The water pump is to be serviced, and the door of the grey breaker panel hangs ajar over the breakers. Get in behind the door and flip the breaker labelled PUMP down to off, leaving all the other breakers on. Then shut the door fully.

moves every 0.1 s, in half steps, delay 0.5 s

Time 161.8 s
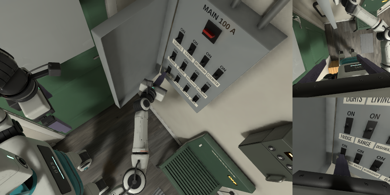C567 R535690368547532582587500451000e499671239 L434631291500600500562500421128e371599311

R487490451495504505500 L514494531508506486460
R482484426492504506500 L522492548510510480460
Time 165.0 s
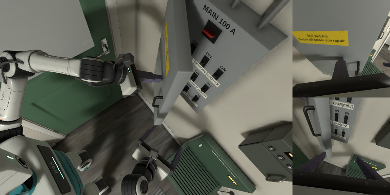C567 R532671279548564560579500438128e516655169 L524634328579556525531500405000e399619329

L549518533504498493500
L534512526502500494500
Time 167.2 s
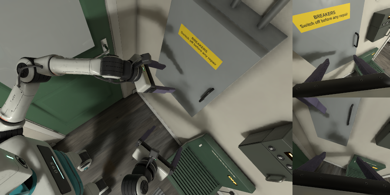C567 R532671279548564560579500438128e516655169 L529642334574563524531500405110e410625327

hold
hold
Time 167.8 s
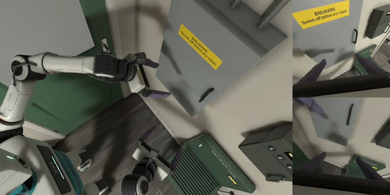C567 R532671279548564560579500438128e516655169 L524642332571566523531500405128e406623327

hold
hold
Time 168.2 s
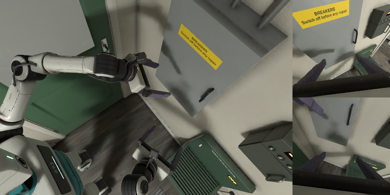C567 R532671279548564560579500438128e516655169 L524642332571567523531500405128e407623327

hold
hold
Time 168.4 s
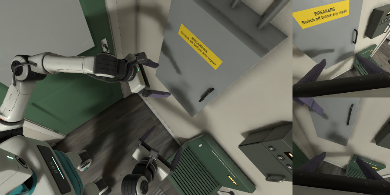C567 R532671279548564560579500438128e516655169 L524642332571567523531500405128e407623327

hold
hold
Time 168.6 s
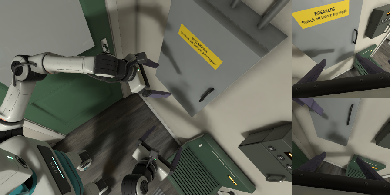C567 R532671279548564560579500438128e516655169 L524642332571567523531500405128e407623327

hold
hold
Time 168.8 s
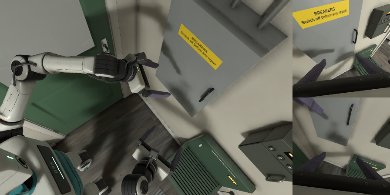C567 R532671279548564560579500438128e516655169 L524642332571567523531500405128e406623327

hold
hold
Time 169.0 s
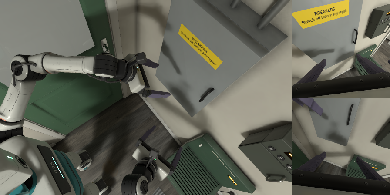C567 R532671279548564560579500438128e516655169 L524642332571567523531500405128e406622328

done
